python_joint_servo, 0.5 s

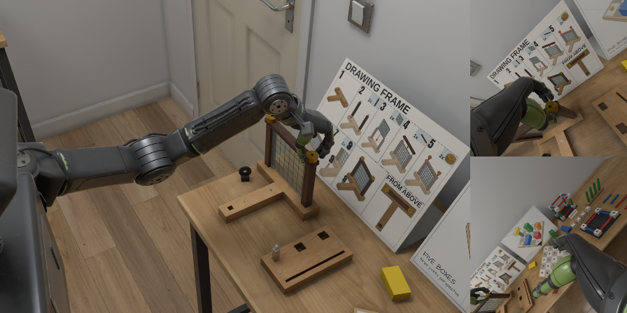R joints 9 72 9 131 -114 56 -69, 470 -267 349, 46 81 -37, 78 -57 -27, 96, tips 15 -12 123, 21 106 124, 4 106 125, -13 107 122, -28 104 102. L joints 58 22 -19 68 22 -85 16, 670 296 196, -1 0 -100, -99 -14 1, 30, tips 16 -25 124, 24 -68 125, 6 -71 126, -10 -43 56, -22 -42 51. Torso joints 443. Base. Camera 199 -535 1052, 24 70 -68, 94 -33 -1
right.servo_j([0.153, 1.259, 0.165, 2.280, -1.987, 0.972, -1.196])
right.gripper.move(0.096)
right.move_thumb(0.015, -0.012, 0.123)
right.move_index(0.021, 0.106, 0.124)
right.move_middle(0.004, 0.106, 0.125)
right.move_ring(-0.013, 0.107, 0.122)
right.move_little(-0.028, 0.104, 0.102)
left.servo_j([1.017, 0.381, -0.340, 1.185, 0.387, -1.476, 0.275])
left.gripper.move(0.030)
left.move_thumb(0.016, -0.025, 0.124)
left.move_index(0.024, -0.068, 0.125)
left.move_middle(0.006, -0.071, 0.126)
left.move_ring(-0.010, -0.043, 0.056)
left.move_little(-0.022, -0.042, 0.051)
torso.move(0.443)
base.move(0.000, 0.000, 0.000)

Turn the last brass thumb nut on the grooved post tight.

left.servo_j([1.138, 0.179, -0.397, 0.953, -0.136, -1.739, 1.091])
left.gripper.move(0.034)
left.move_thumb(0.015, -0.023, 0.124)
left.move_index(0.024, -0.070, 0.125)
left.move_middle(0.006, -0.072, 0.126)
left.move_ring(-0.010, -0.040, 0.062)
left.move_little(-0.021, -0.040, 0.056)
